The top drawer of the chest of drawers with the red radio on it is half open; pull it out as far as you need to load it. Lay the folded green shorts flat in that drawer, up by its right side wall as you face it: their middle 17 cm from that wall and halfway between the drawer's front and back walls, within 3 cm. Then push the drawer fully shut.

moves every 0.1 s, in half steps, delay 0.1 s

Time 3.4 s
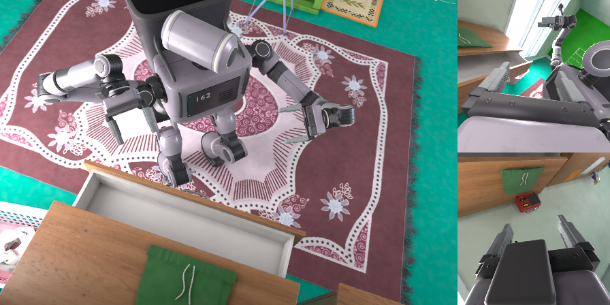C562 R456733379539550423591469526094e379751431 L568750406402506479479467592094e614800465

hold
R500496500 L500498500
R500488500e500488500 L500490500e500488500
R500478500e500478498 L500476500e500476500
R500468500e498468498 L500466500e500466500
R500458500e500458500 L500458500e500458500
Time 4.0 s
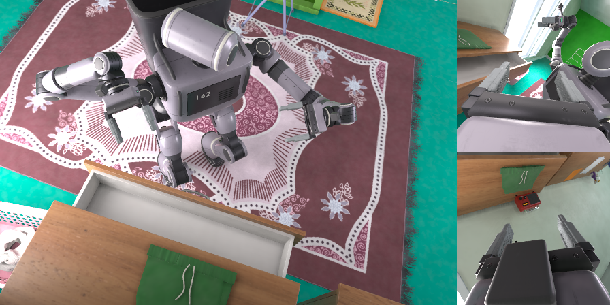C562 R456729379539550423591469526094e379746431 L568745406402506479478467592094e614796465

R500448500e501448504 L500448500e500450498
R500444500e503446507 L500444500e501446496
R500452500e502454502 L500452500e500454498
R500458500e500458500 L500460500e500460500
R500460500e500460500 L500460500e500460500
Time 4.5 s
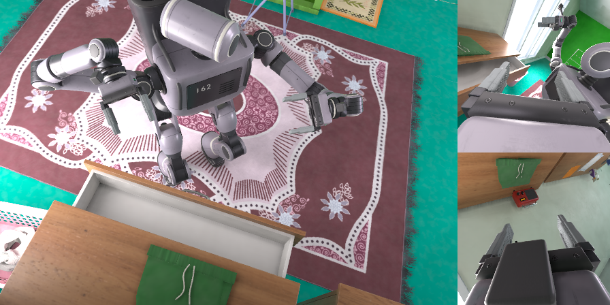C562 R456716379539550423591469526094e380733432 L568733406402506479478467592094e614783465

R500460500e500460500 L500460500e500460500
R500462500e500462498 L500462500e500462500
R500458500e500460500 L500458500e500460500
R500460500e500460500 L500460500e500460500
R500462500e498460500 L500462500e500460500
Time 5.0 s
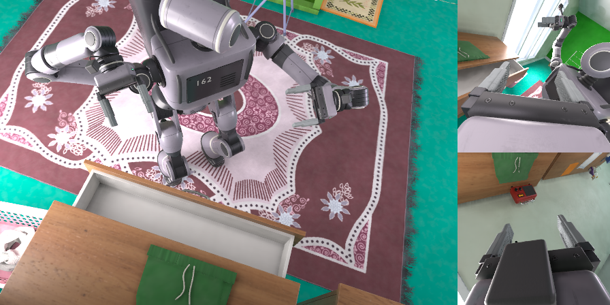C562 R456706379539550423591469526094e380725432 L568723406402506479478467592094e614775465

R500458500e500458500 L500458500e500458500
R500458500e500460500 L500458500e500458500
R500460500e500460500 L500460500e500460500
R500462500e498462498 L500462500e500462502
R500458500e500458500 L500458500e500458500
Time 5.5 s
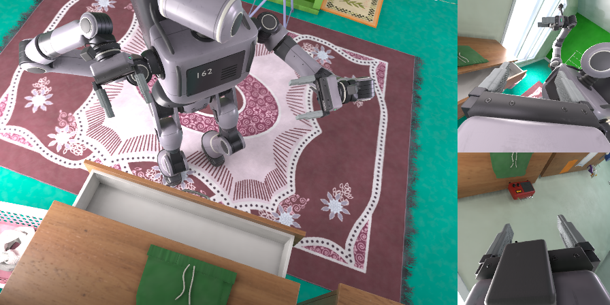C562 R456695379539550423591469526094e380712432 L568711406402506479479467592094e614762465

R500460500e500458500 L500458500e500458500
R500458500e500458500 L500458500e500458500
R500462500e498460498 L500462500e500460502
R500468500e497466493 L500470500e499466504
R500480500e497478495 L500480500e499478504
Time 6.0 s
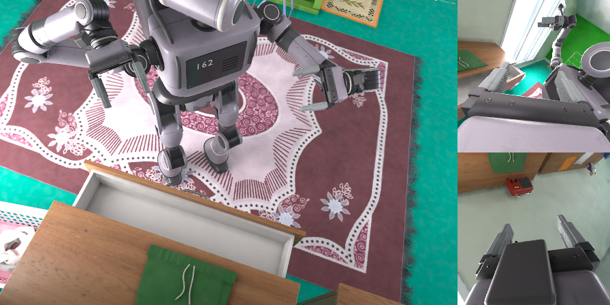C562 R456684379539550423591469526094e379702431 L568701406402506479479467592094e614751465

hold
hold
hold
hold
hold
hold
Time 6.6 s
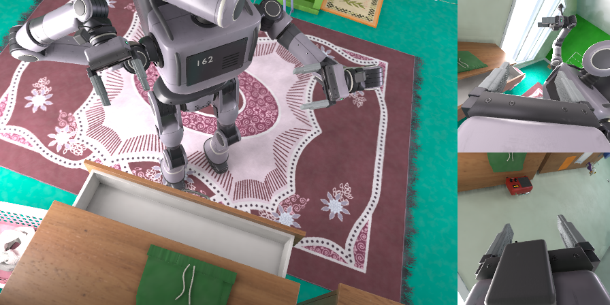C562 R456683379539550423591469526094e379701431 L568700406402506479478467592094e614750465

R502500498
R505502497500496498500
R512504492503490494500
R519506487504484491500e498514487
R524508482504482489500e497518485
R528508481505478485500e498524479
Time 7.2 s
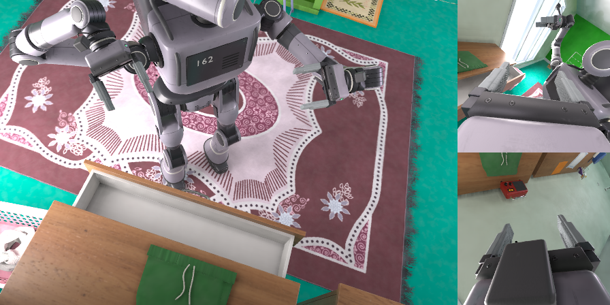C562 R460685376549549428586463534094e379703428 L568700406402506479478467592094e614750465

R535510478506474481500e499530473
R539510475504470476500e499536471
R542508471503468472500e500542467
R543504467504468466500e503548462
R544502464504470460500e506556458
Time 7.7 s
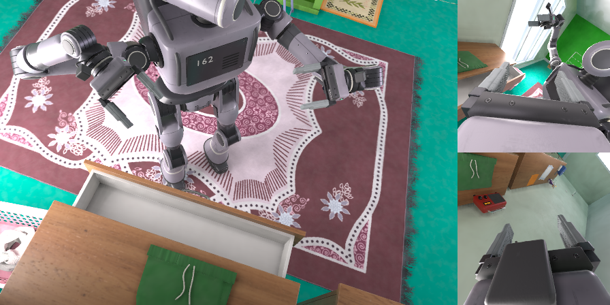C562 R469687370574540445567446551094e378711423 L568700406402506479478467592094e614750465

R543500457502472456500e508560459
R542498451501476451500
R538502440502482447500e518566457
R534508429505488444500e521570455
R529516420507496444500e529574457
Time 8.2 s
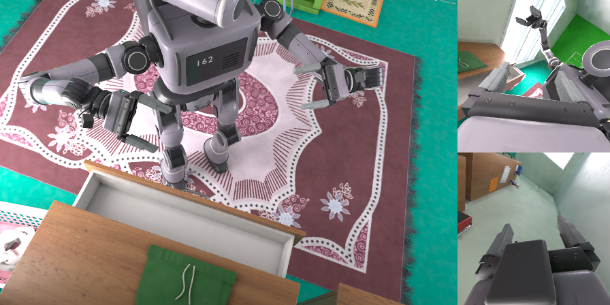C562 R481687355594500466521422559094e383730410 L568700406402506479478467592094e614750465

R527528411509504445500e534578460
R525548403512512445500e540576463
R524572397518522450500e545576468
R528596395524530460500
R533618400528536469500
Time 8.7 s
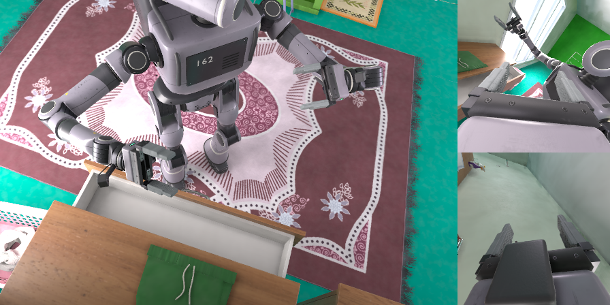C562 R488699333582466455491414550094e391746401 L568700406402506479478467592094e614750465

R535634411529542477500e557568478
R535646425529544489500e560564483
R532652441531546500500e560554485
R526642458527548507500e556542486
R519632473524548515500e556534486
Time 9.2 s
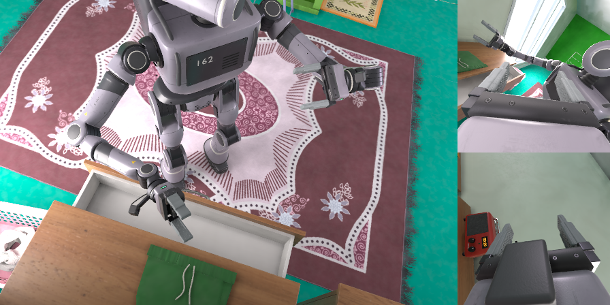C562 R497735312554473420495404529094e407763396 L568700406402506479478467592094e614750465

R509614485519548520500e553526488
R499596494514546521500e549522489
R491580502510546522500e547516489
R484564509508546522500e547512489
R481550517506544520500e545510490
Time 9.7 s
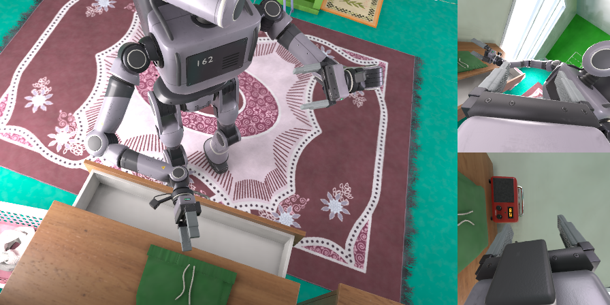C562 R497763310514492401524404511094e423771392 L568700406402506479478467592094e614750465

R480542521509542516500e545508490
R484536521512540510500e549506489
R488532522516538501500e553504490
R494534523522538490500e557502490
R504536523531534477500e561500491
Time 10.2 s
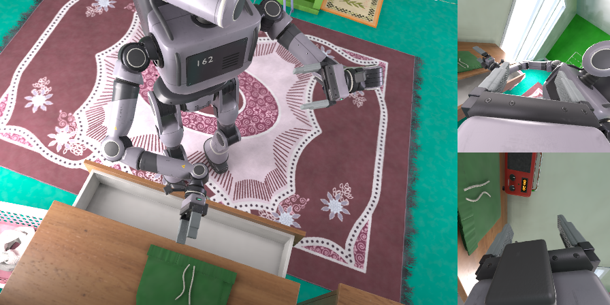C562 R494772315483503402531405492094e433772390 L568700406402506479478467592094e614750465

R517538519535528468500e558498493
R523534517533520464500e550496495
R526526513529514465500e540496495
R528522513526510468500e531496498
R528518513523508474500e527496497
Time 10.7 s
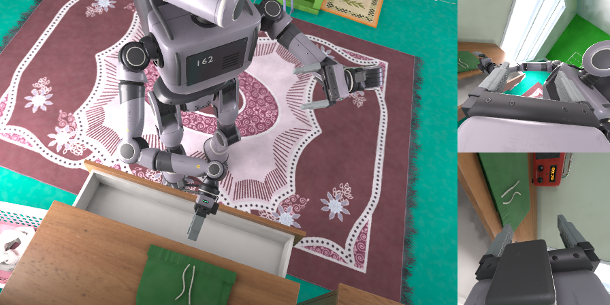C562 R499781320470540413497409459094e448772389 L568700406402506479478467592094e614750465

R524512513519506477500e521496498
R519510510514504482500e515498499
R513506507510502488500e510498500
R509504506507502493500e506498501
hold
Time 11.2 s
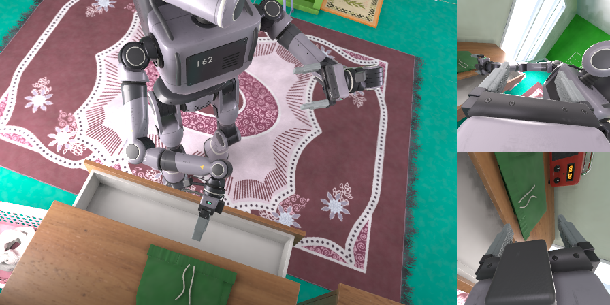C562 R504784322474554420483416448094e452771388 L568700406402506479478467592094e614750465

hold
hold
R497524493 L486526497495500493497
R496552489 L473554493488502486493
R495578485 L459582490484504479500
R494588480498498500500 L453598489480504476495
